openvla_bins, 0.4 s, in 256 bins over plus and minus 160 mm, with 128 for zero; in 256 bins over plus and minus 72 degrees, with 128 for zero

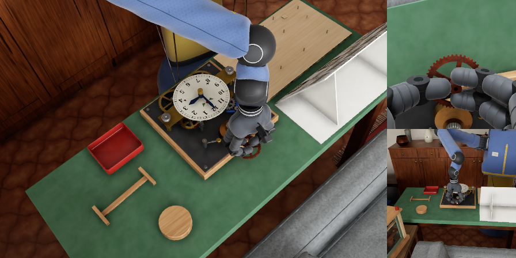R 152 46 1167, 9 53 84, -90 40 -16, 0, tips 0 -12 159, 15 8 160, -15 10 160. Camera 1929, -10 -53 -84

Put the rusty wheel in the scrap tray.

69 120 133 129 131 133 0 128 128 128 128 128 128 128 128 128
